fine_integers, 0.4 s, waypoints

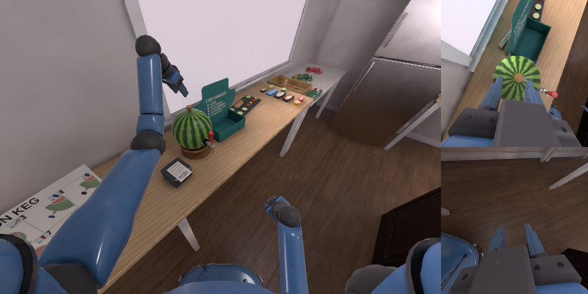R 427 -252 -13, 57 -6 -82, 53 -74 42, 42. L 780 191 399, 46 -22 -86, -52 -85 -6, 48. Base. Camera 111 0 713, 70 0 -72, 0 -100 0
42735,-25232,-1301,25855,9742,7835,4205,77985,19143,39879,28357,-8243,7987,4810,0,0,0

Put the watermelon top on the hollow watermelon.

42720,-25243,-1279,25856,9742,7834,4205,78111,19334,39750,28356,-8244,7986,4810,0,3,-2
